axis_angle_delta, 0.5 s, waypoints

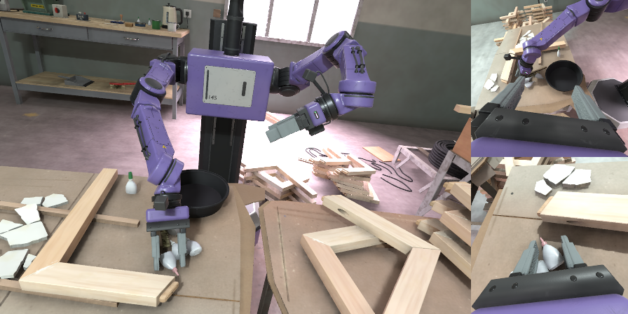R 791 -111 22, 62 16 -77, 25 -97 0, 46. L 602 109 285, -5 -82 -57, -95 22 -24, 94. Camera 1249 -31 545, -88 7 -46, 2 99 11

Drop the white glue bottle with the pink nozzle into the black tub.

right position: 0.3 0.1 -0.3; rotation: -0.15 -0.95 -0.26 0.3; gripper: 4.2
left position: 0.0 0.0 0.0
